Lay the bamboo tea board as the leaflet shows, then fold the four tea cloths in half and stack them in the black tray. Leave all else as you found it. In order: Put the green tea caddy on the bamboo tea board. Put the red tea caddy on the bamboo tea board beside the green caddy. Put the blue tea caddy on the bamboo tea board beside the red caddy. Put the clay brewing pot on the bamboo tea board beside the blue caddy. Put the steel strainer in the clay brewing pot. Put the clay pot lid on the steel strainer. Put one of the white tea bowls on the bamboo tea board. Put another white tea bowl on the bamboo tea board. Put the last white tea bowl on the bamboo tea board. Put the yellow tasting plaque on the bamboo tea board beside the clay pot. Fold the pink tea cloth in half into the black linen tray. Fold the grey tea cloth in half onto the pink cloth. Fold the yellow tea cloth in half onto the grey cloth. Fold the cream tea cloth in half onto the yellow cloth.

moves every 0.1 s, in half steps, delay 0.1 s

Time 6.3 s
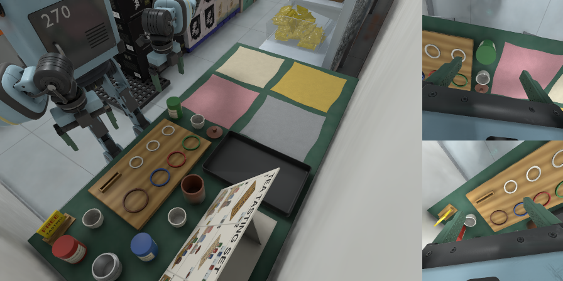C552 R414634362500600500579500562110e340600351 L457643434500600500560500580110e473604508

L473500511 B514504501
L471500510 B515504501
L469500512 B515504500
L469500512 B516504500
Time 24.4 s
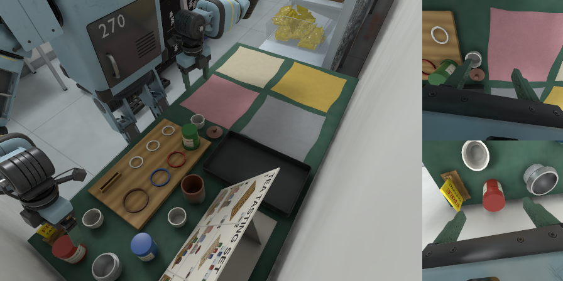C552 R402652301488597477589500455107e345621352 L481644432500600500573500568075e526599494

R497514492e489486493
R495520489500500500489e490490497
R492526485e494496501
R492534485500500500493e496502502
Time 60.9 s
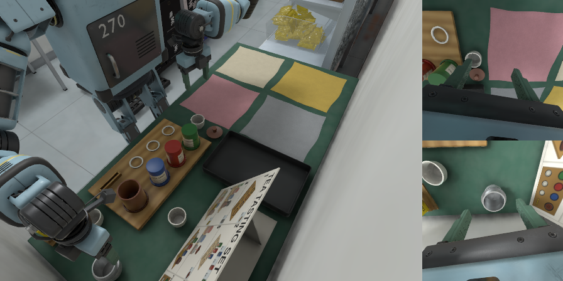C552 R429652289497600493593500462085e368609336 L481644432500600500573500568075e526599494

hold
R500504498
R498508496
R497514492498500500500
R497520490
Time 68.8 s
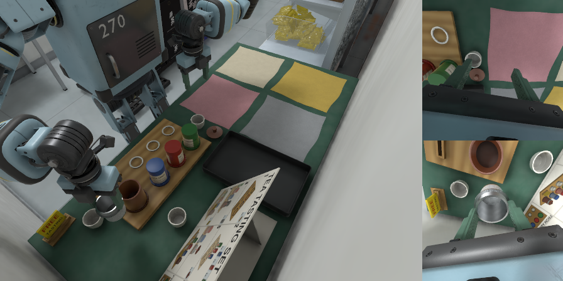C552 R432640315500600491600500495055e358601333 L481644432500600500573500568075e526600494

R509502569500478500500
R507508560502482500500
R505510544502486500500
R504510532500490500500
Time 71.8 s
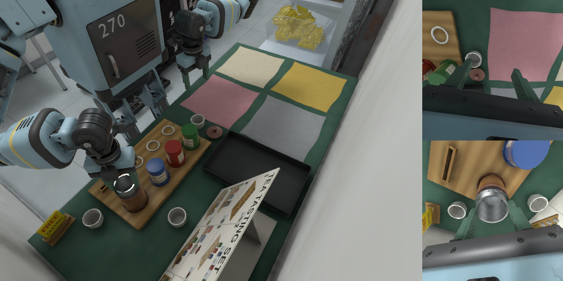C552 R435652332501600491599500514055e358606336 L481644432500600500573500568075e526599494

R500510500
R500510500
R500510500
R500508500
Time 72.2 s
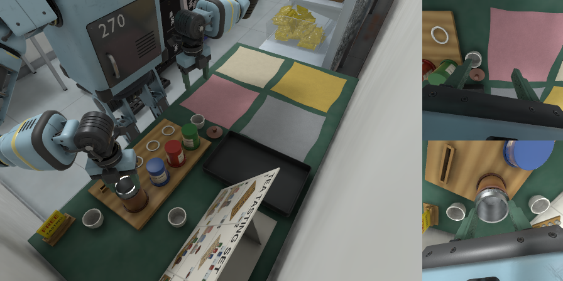C552 R435654332501600491599500514055e358607336 L481644432500600500573500568075e526599494

R502506500
R500506500
R500506500
R500508500
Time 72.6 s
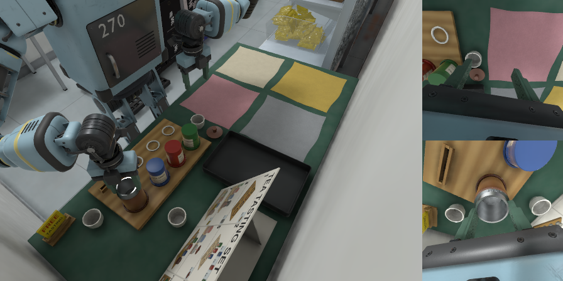C552 R435656332502600491599500514055e358608337 L481644432500600500573500568075e526599494

R500508500
R500500500
R500498500
hold
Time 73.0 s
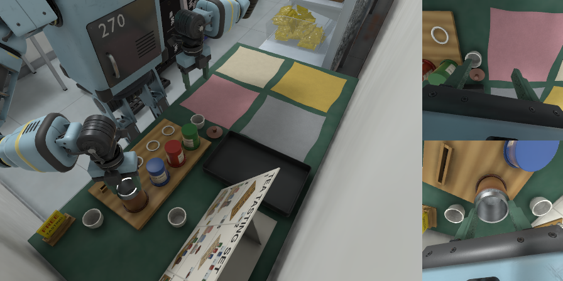C552 R435656332501600491599500514055e358608337 L481644432500600500573500568075e526599494

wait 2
R500500500
R500500500500500500519
L504498503
L513496506500498500500
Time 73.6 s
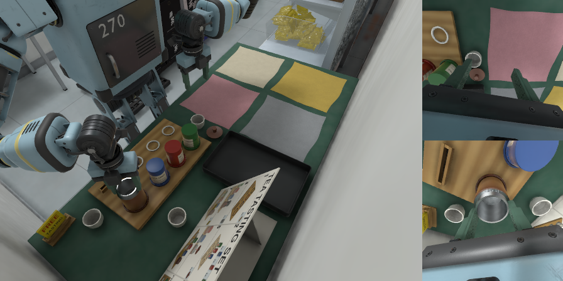C552 R435656332502600491599500514055e358608337 L482644432500600500573500568075e526599494

L524492515498496498500
L533490522498494498500
R500494500 L548488530498492498500
R500484500 L559486535500492498500
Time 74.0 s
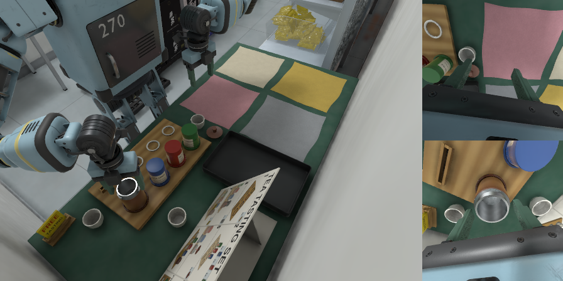C552 R435656332502600491599500514074e358608337 L487642435501600499570500571075e528598499

R502474504500496500500 L564482540500490496500
R507468507500494500500 L564482540498490496500
R514464516500490500500 L566482542498490498500
R523464525500484500496 L566482542498490498500
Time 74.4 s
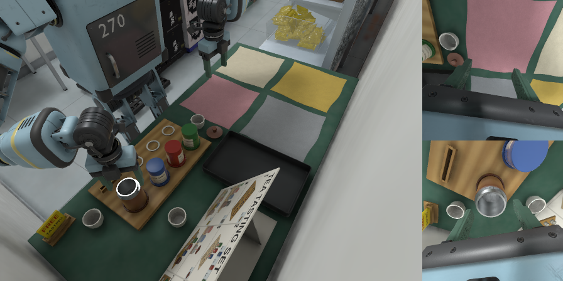C552 R436650333502600491599500517074e359607336 L501639444503600498565500576075e530593513

R532470534500476500500 L568484542498490496500
R540480543500470500496e545496490 L565484540498490496500
R544488549500466500497e549492490 L565484540498490498500
R547492551500466500496e553488489 L564482540498490498500
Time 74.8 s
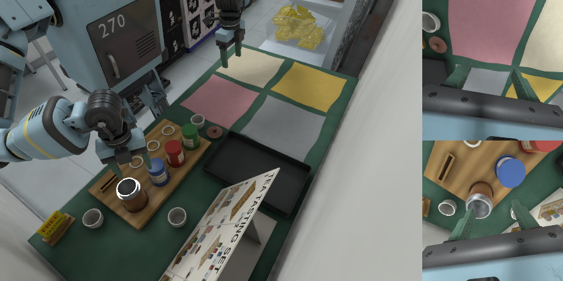C552 R444645341503600492594500535067e366607334 L515635453505600496559500580075e529588528

R547492553500464500497e556494495 L557484537500490498500
R545492553500464500496e556498499 L546488531500492498500
R547492553500464500500e559496501 L537490522498494498500
R547494553500466500497e560486499 L524494515500496498500
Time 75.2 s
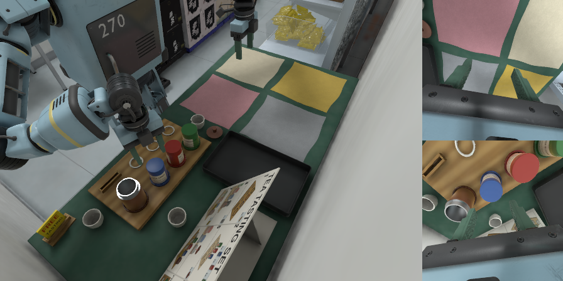C552 R454643352505600493581500559062e378606333 L527632460507600496554500584075e527583539

R547494555500466500500e561488502 L513498508
R547498557500466500497e562500510
R548500561500466500500e564504516
R548502564500468500500e566492514
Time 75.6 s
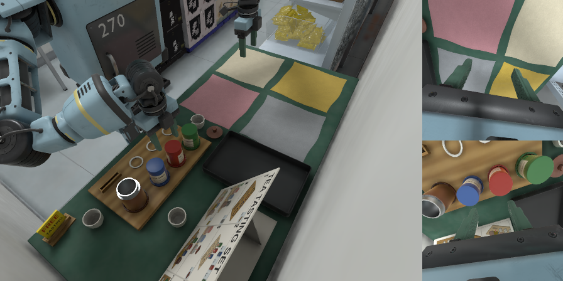C552 R464642364507600494563500578056e392604334 L529632461507600496553500585075e526582541

R550502564500468500500e566488514
R551506566500468500496e567496522
R549508566502468500500
R551504566502468498497
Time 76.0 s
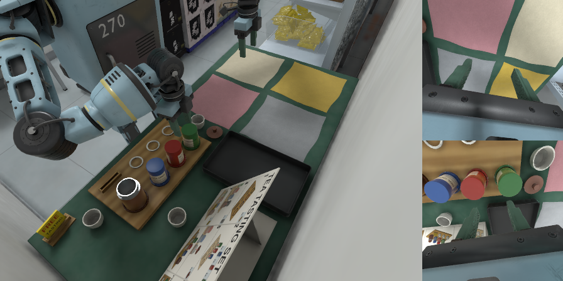C552 R475644379507600496543501590052e406603338 L529632461507600496553500585075e526582541

R550504564500468498500 L500498500
R549506566500468500500
R548510564500470500500
R546516559500472500496
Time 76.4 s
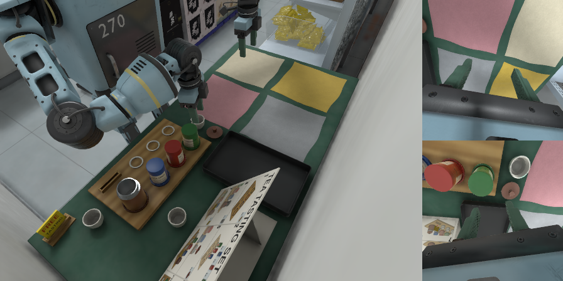C552 R486645393508600498520500598049e420604346 L529631461507600496553500585075e526582541

R538526548500478500500
R531538538500482498500
R522546528500490498500
R514548516500494500500
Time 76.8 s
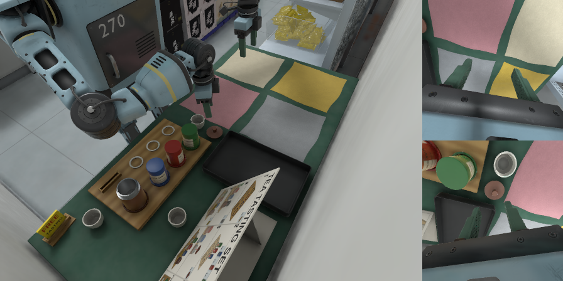C552 R494651402509600499504500600045e429605355 L529631461507600496553500585075e526582541

R509538507
R504528503
R502516500
hold
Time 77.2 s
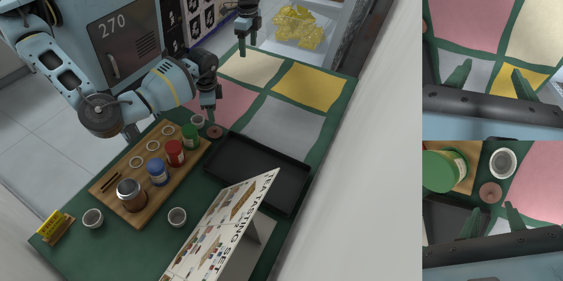C552 R495659404508600499503500600045e430608358 L529631461507600496553500585075e526582541

hold
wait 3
L500502500
hold
hold
